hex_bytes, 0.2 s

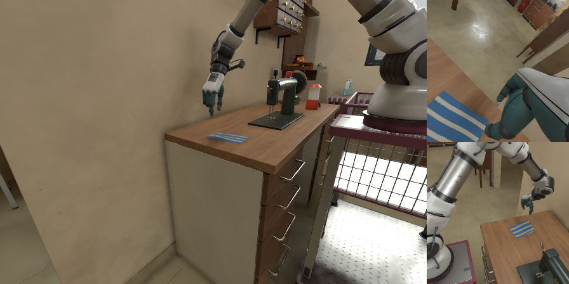R 7 146 750, 1 99 14, -46 13 -88, 30, tips 15 16 124, 15 78 125, 6 44 74, -10 41 66. Camera 1029, 0 35 94, 100 1 0

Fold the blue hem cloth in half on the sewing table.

done
